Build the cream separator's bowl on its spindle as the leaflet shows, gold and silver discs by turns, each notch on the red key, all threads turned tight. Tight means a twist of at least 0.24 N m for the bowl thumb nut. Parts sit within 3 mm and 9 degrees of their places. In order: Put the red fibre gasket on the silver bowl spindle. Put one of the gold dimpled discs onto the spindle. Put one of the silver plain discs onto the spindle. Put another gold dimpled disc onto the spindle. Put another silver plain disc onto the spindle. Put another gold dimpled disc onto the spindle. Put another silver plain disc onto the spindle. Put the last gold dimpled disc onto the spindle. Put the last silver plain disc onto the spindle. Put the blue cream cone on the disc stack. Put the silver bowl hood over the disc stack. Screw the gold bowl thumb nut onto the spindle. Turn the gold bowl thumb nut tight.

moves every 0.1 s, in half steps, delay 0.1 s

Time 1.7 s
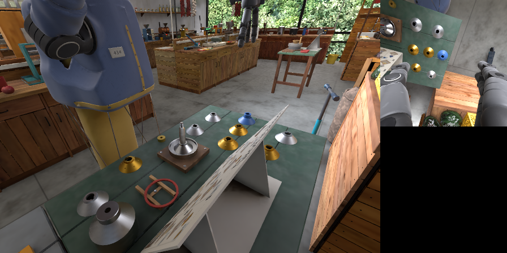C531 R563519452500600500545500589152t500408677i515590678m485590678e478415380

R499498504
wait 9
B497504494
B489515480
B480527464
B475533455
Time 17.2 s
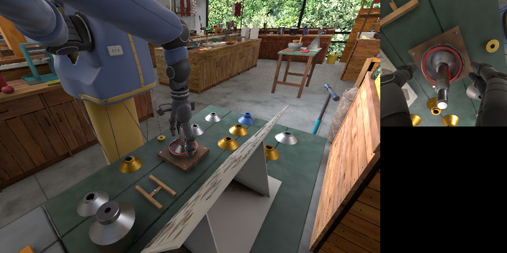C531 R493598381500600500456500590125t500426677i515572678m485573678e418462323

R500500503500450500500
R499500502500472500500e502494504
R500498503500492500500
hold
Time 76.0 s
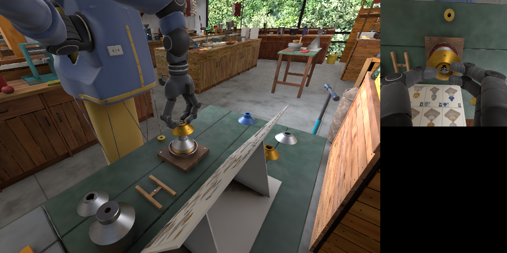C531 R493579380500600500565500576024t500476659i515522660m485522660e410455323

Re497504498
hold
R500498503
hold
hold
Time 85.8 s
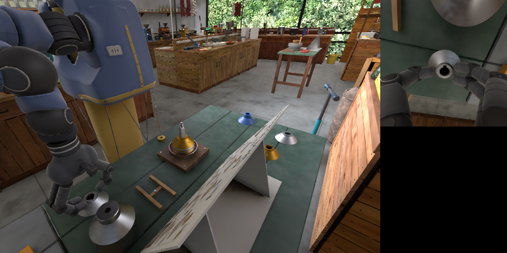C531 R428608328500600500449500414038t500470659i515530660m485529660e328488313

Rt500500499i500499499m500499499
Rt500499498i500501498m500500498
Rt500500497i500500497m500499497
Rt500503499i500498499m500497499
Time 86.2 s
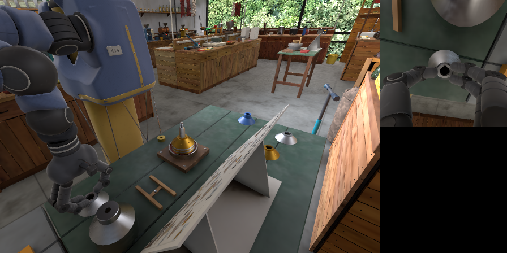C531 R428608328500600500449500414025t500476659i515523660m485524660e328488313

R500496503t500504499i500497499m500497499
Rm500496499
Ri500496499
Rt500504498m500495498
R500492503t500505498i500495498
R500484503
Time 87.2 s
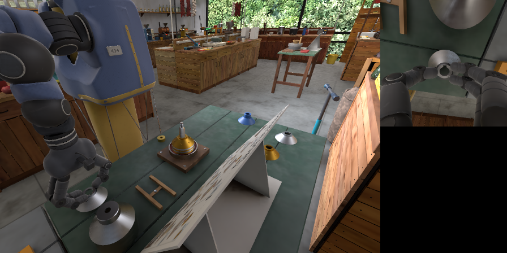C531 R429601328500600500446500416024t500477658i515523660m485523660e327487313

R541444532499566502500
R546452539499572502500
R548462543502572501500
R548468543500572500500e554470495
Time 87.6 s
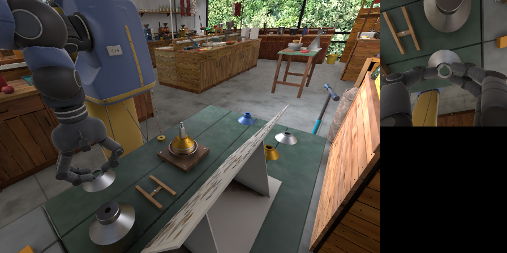C531 R437589335500600499413500450024t500477658i515523660m485523660e336478312

R551472542500572500500e560468497
R552472543500572500500e560474497
R551472545500572500500e560474499
R551472545500572500500e557476500
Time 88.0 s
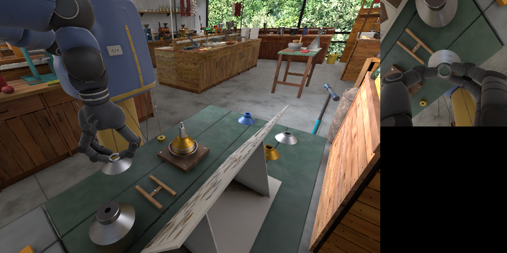C531 R448583344500600499400500504024t500477658i515523660m485523660e350471312

R552472543500572500500e559478501
R552472543500570500500e558478503
R551472545500572500500e556480504
R551472545501572498500e553476509
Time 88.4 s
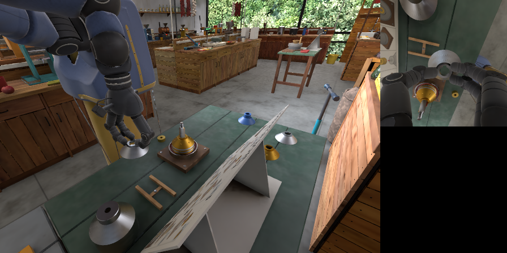C531 R460577353499600500417500555024t500477658i515523660m485523660e365464312

R551472545501572498500e559454521
R554470545498574499500e561450522
R553470546498574499500e559470518
R551472545500572500500e555484513
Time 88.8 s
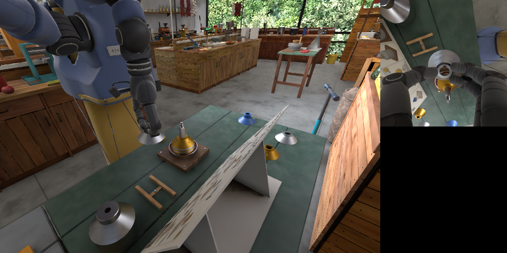C531 R472572362500600500459500591024t500477658i515523660m485523660e380454316

R550474544500572500500e553488512
R552474543501572498500e554490515
R551478545501572498500e555494516
R551488545500570500500e559500514
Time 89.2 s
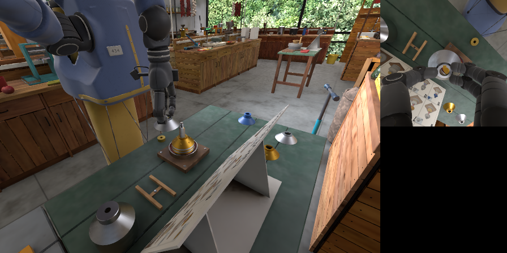C531 R483566372500600500514500599024t500477659i515523660m485523660e394450320

R545510540500564500500e558514508
R532538528500554500500e546530499
R515552516500536497500e529538491
R504550508500516497500e515536489
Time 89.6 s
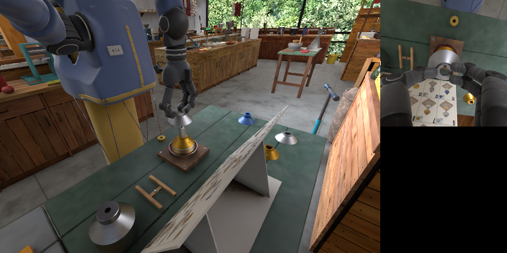C531 R493569379499600500559501581024t500477659i515523660m485523660e407451323

R498538503501504498500
R498528503
R499514502500500500500
R500504503
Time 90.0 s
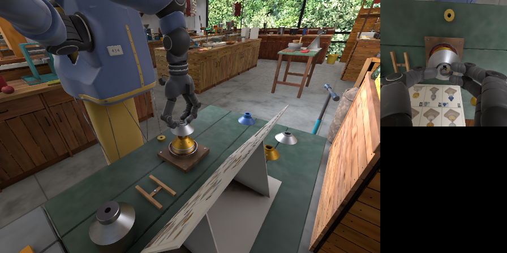C531 R494579380500600500565500576024t500477659i515523660m485523660e410457321

hold
hold
hold
hold
hold
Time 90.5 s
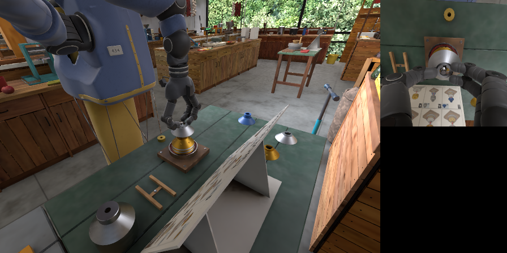C531 R494580380500600500565500576024t500477659i515523660m485523660e411458321

R499500502498498499500
R497504500498494499500
R498506503
R499508504
R500508503
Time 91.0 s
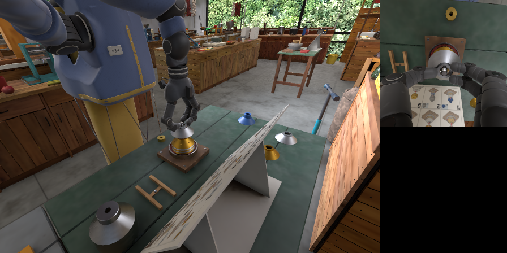C531 R493581380500600500563500578024t500477659i515523660m485523660e411458321

R500508503
R498508503
R499508504
R500510503
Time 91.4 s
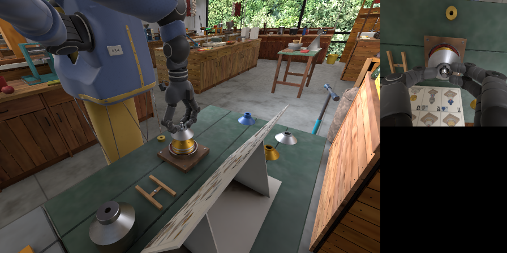C531 R493583380500600500563500578024t500476659i515523659m485523660e412460321

R500508503
R500508503
R500508503
R499508502
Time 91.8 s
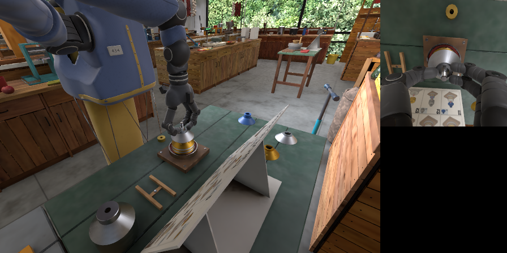C531 R493586380500600500563500578024t500476659i515522659m485523660e412462320

R499508502500500500500e498502499
R500508503e501504498
R500508503
R500508503
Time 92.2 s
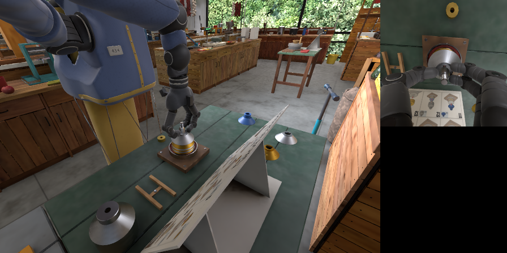C531 R493588380500600500563500578024t500476659i515522659m485523660e413462320

R499508502
R499508504
R499508504t500505498i500497499m500497498
R499504502t500502499i500499499m500499499
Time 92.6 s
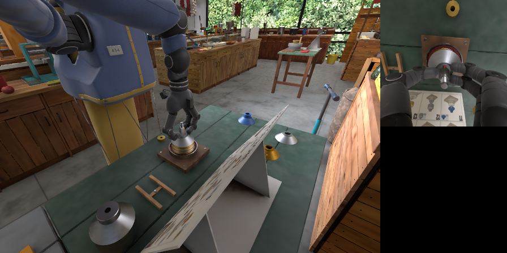C531 R493590380500600500563500578024t500476659i515522659m485523660e414464320

R499500502t500499500i500501500m500501500
Rt500497500i500502500m500502500
Rt500496500i500504500m500504500
Rt500495500i500505500m500505500
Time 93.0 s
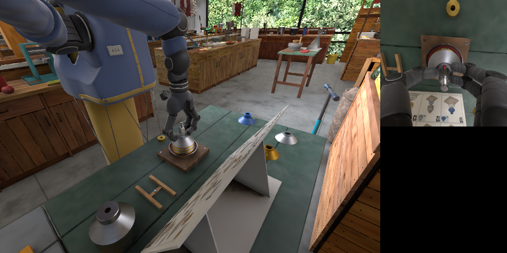C531 R493591380500600500563500578025t500476658i515523659m485524660e414465320

Rt500494500i500506500m500508500
Rm500507500
hold
Rm500501500
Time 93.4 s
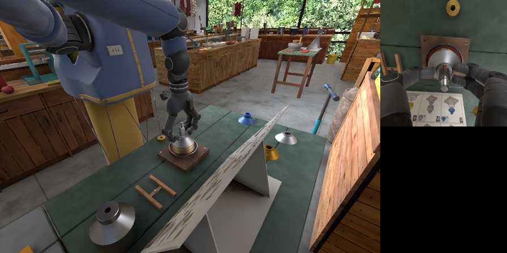C531 R493591380500600500563500578038t500469658i515529659m485530660e414465320

Rm500499500
hold
hold
R500484503
R500468503500498500500
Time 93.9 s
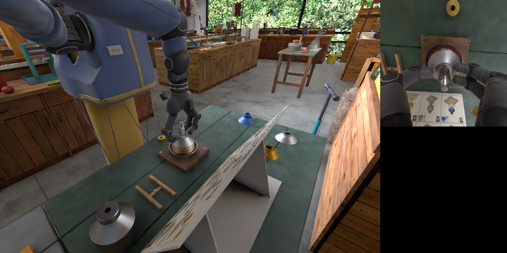C531 R493591380500600500563500578040t500468658i515530660m485531660e414465320

R499444504500484500500
R500426503500466500500e479454512
R505422504500448500500e483448517
R512432507499436502500e494458515
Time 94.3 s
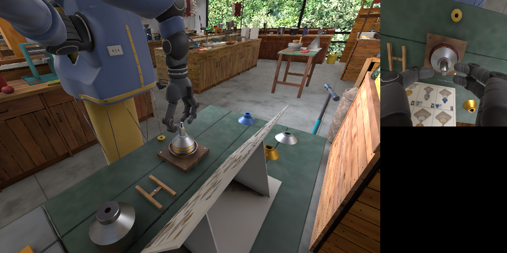C531 R494578380501600500547500588040t500468659i515530659m485531660e410458321

R531454512499430502500e517468520
R550474519502430501500e538476526
R558492523502430501500e553488526
R561502522500430500500e557494527
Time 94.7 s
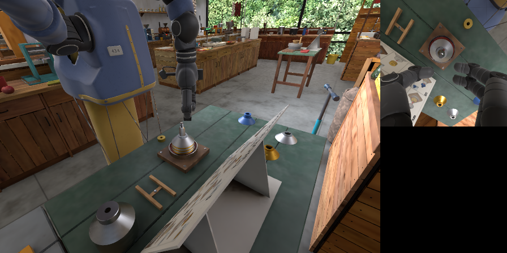C531 R502570383500600500496500600040t500468659i515530659m485531660e414449327

R559510521498430499500e557496527
R559512524500428497500e556498529
R559512524501430498500e555498530
R558512523500430500500
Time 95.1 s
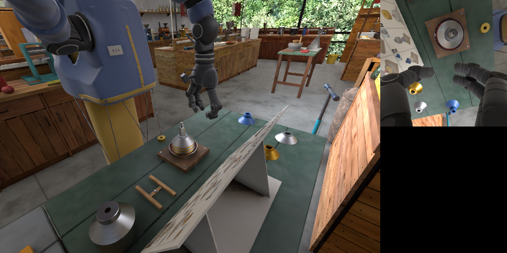C531 R515573387499600500444500583040t500468659i515530659m485531660e427447333

R559512524500430497500
R559514521500430497500
R560514519501428498500e552498538
R560512519501428498500e552496541
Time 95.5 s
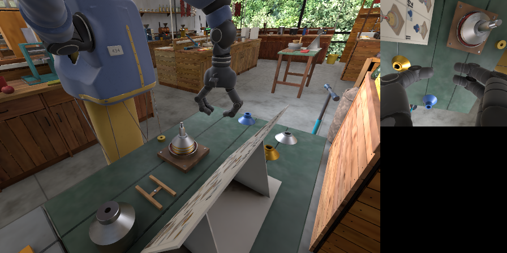C531 R529576391499600500409499541040t500468659i515530659m485531660e440447341

R560512517500430497500e550498539
R559514514500430497500e549500541
R562514511500430497500e550502544
R562512506501430498500e547502544
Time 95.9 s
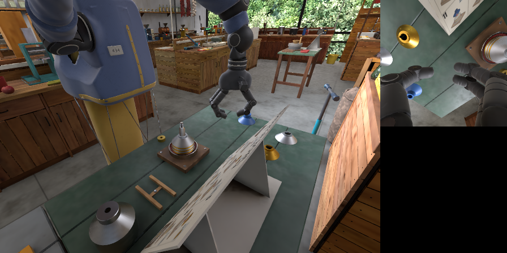C531 R542580394499600500401499488040t500468659i515530659m485531660e452445352

R562512501501430498500
R562512496500430497500
R560512489500430497500e539526524
R556512481500430497500e535546506
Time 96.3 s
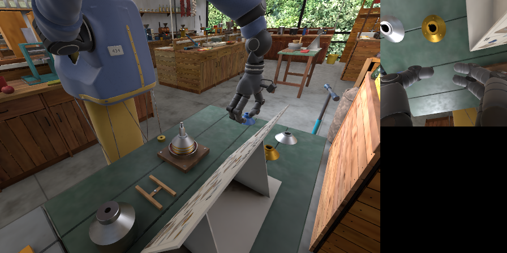C531 R557583393499600500422499438040t500468659i515530659m485531660e462445362

R553514472500428497500e532544506
R550514465500428497500e532540511
R549516464498430499500e530554502
R546524467498432499500e532558504
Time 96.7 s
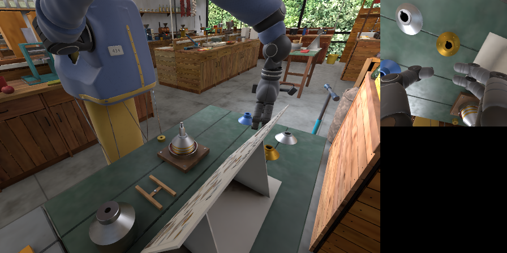C531 R569586386500600500466500406040t500468659i515530659m485531660e469452364

R540538470500446500500e534548515
R533546475498464499500e532538521
R519538487500482497500
R505526496
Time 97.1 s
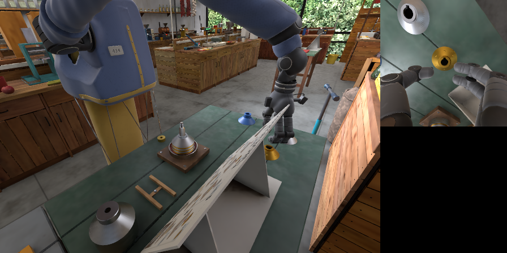C531 R577595380499600500502500400040t500468659i515530659m485531660e476462367

R500510500
R498500503498500499500
hold
hold
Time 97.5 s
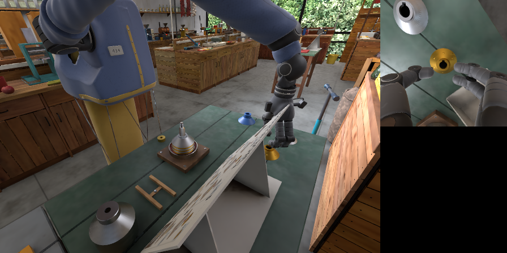C531 R577598379500600500503500400040t500468659i515530659m485531660e477464367

R499510504500498500500
R498524506
R498536506500496500500
R498540506
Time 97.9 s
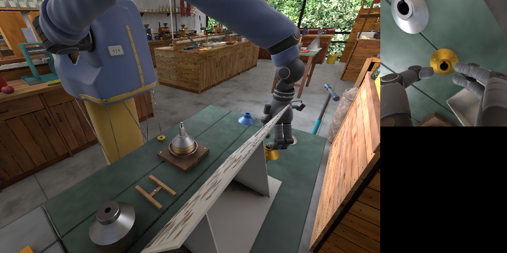C531 R577601380500600500504500400040t500468659i515530659m485531660e477466367

R499530504498498499500
R499516504
R498504503
hold
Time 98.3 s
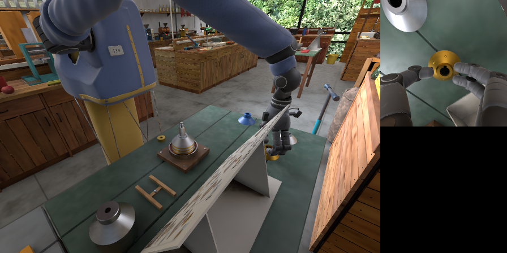C531 R577608380500600500506500400040t500468659i515530659m485531660e479470367

hold
R500498503t500504500i500496500m500496500
Rt500512500i500489500m500488500
hold
Rt500510500i500490500m500489500
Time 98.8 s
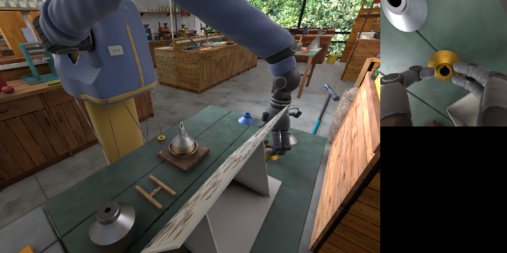C531 R577608380500600500506500400033t500472659i515527660m485528660e479470367

Rt500497499i500501500m500500499
Rt500500497i500499498m500498497
Rt500502496i500497497m500496496
Rt500502498i500498498m500498498
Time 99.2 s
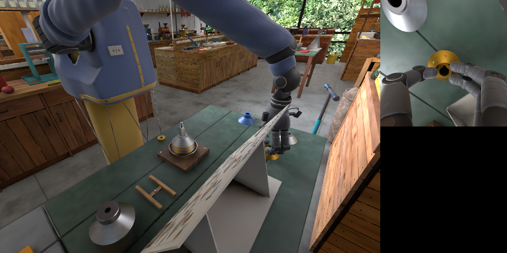C531 R577608380500600500506500400025t500475658i515522660m485523660e479470367

Rt500503500i500497500m500497500
hold
Rt500504499
Ri500496499m500495499
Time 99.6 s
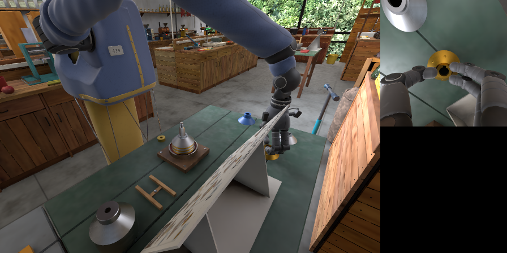C531 R577608380500600500506500400024t500476658i515521660m485522660e479470367

Rt500505498
hold
Rm500495498
R499494502i500496498
R499486502
R496468505500504500500t500506498
R493444510500512500500
R484432515500530500500t500506497m500494498
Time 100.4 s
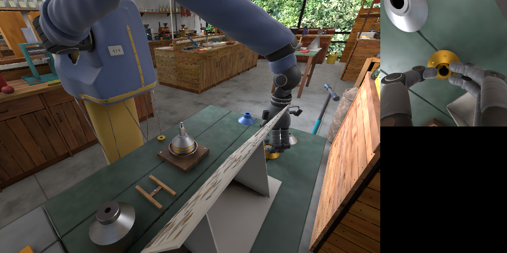C531 R577605380500600500505500400024t500476659i515521660m485522660e478468366

R472436524500552500500i500495498
R463450530499566502500
R458460534500572503500m500494497
R454468539500572503500
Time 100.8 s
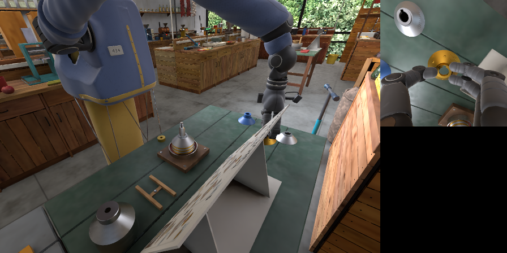C531 R571592385501600500469500405023t500476659i515521660m485522661e471462361

R453474537500570503500
R448478537500572500500
R446478530500572500500e474508468
R443476523500572503500
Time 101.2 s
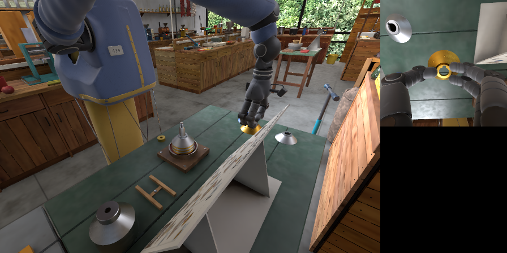C531 R561586392501600500424501435023t500476659i515521660m485522660e465463353

R442476515500572503500
R441476506500572503500e464492471
R439476502502572501500e461476476
R440474501502570501500e460484473
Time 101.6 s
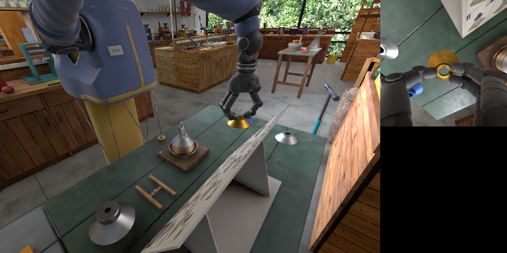C531 R548581395501600500401501486023t500476659i515521660m485522660e456462346

R441476496500570503500e459480475
R443476490500572503500e457472481
R444474489499572502500e455484474
R441476486499572502500e451494469
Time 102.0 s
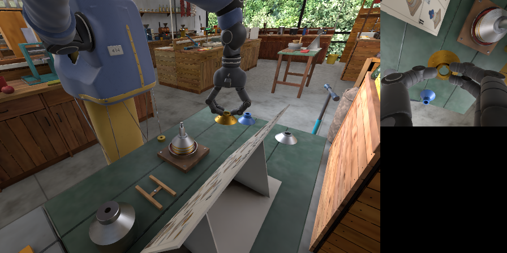C531 R535576394501600500408501540023t500476659i515521660m485522660e446456341

R442476485500572503500e450472481
R442476485500572503500e449472482
R442474485499572502500e447492471
R443476483500572500500e445504467
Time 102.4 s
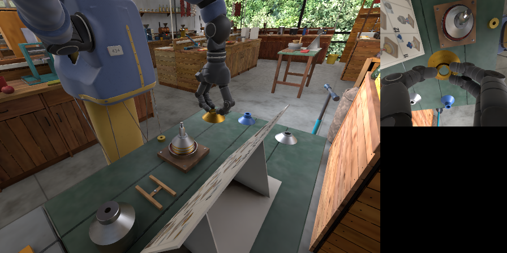C531 R522571390500600500444500583023t500476659i515521660m485522660e434451335

R444476481502572501500e444486479
R443476483500572503500e445472487
R442476485499572502500e445482484
R442482485499572502500e445504474
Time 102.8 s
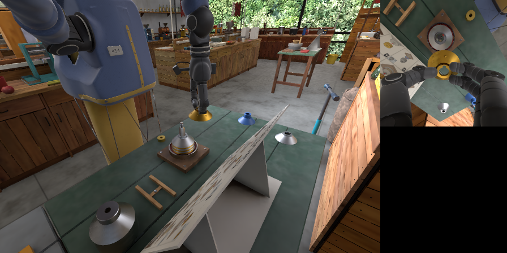C531 R509567385501600500496500600023t500476659i515521660m485522660e421447330

R441492482500572503500e444514471
R450512483502566501500e456524472
R463538490500554500500e476536475
R478552496499536502500e497538480
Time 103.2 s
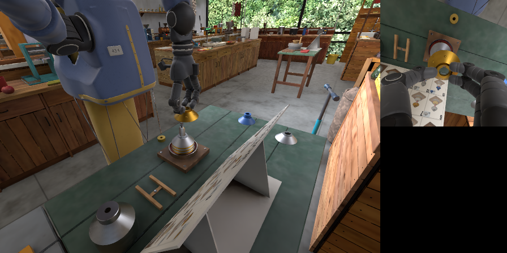C531 R496566381501600500548499588023t500476659i515521660m485522660e409449325

R492550501500518503500
R499538504
R499528504
R498516503
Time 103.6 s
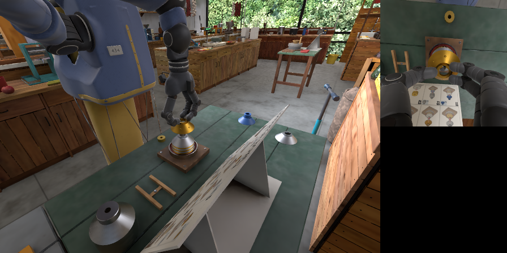C531 R494577381499600501563500578023t500476659i515521660m485522660e411456322

R498504503498500499500
hold
R500496503
hold
